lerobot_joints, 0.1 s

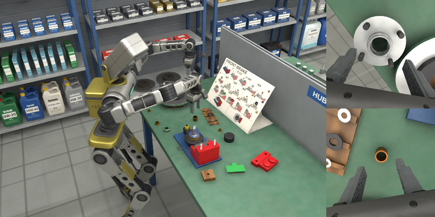R joints 107 -15 -114 59 -61 76 102, 448 128 84, 0 0 -100, -57 -82 0, 50. L joints 102 83 -94 90 92 -98 -6, 394 499 122, 0 0 -100, -23 -97 0, 78. Torso joints 376. Base. Camera 508 -1359 1149, -14 80 -58, 99 13 -5
{"right_j1.pos": 106.7, "right_j2.pos": -15.5, "right_j3.pos": -113.5, "right_j4.pos": 58.9, "right_j5.pos": -61.1, "right_j6.pos": 75.6, "right_j7.pos": 101.9, "right_grip.pos": 45, "left_j1.pos": 101.8, "left_j2.pos": 82.5, "left_j3.pos": -93.8, "left_j4.pos": 89.6, "left_j5.pos": 91.5, "left_j6.pos": -97.8, "left_j7.pos": -6.1, "left_grip.pos": 71, "t1.pos": 376.2, "forward.pos": 0.0, "left.pos": 0.0, "turn_left.pos": 0.0}

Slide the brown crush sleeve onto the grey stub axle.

{"right_j1.pos": 104.7, "right_j2.pos": -15.7, "right_j3.pos": -114.8, "right_j4.pos": 59.0, "right_j5.pos": -62.2, "right_j6.pos": 73.7, "right_j7.pos": 102.2, "right_grip.pos": 45, "left_j1.pos": 101.8, "left_j2.pos": 82.4, "left_j3.pos": -93.8, "left_j4.pos": 89.6, "left_j5.pos": 91.5, "left_j6.pos": -97.7, "left_j7.pos": -6.0, "left_grip.pos": 71, "t1.pos": 376.2, "forward.pos": -0.1, "left.pos": 0.0, "turn_left.pos": 0.0}
